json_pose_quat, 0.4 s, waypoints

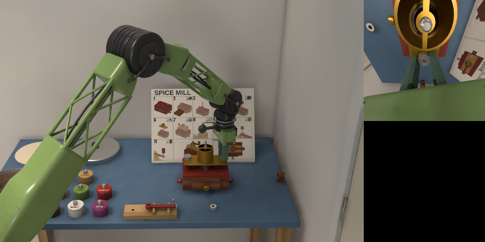R 943 -130 101, 0 0 -100, 58 81 0, 24. Base. Camera -285 -900 1002, 70 55 -46, 61 -79 -1
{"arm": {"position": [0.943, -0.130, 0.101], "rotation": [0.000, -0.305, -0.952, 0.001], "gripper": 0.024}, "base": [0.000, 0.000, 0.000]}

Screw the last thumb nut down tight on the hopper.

{"arm": {"position": [0.943, -0.130, 0.102], "rotation": [-0.003, -0.402, -0.916, 0.004], "gripper": 0.000}}
